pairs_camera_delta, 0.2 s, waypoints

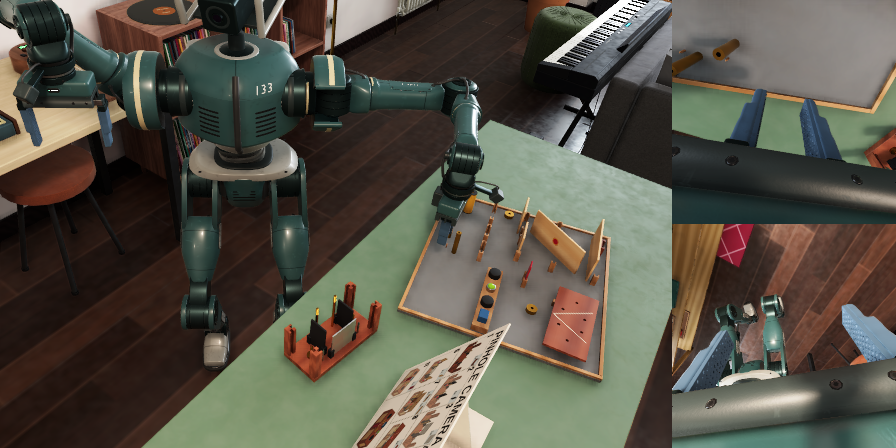R -469 -153 1016, -7 75 65, -99 1 -12, 110. L 251 22 1313, -8 75 65, -42 57 -71, 36. Base. Camera 976, 7 -75 -65

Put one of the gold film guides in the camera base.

R: position x=+0 y=+0 z=+0 | L: position x=+30 y=-18 z=+29 rotation rx=+0.3 ry=-1.3 rz=-1.8 | base forward=+0 left=+0 turn_left=+0.0
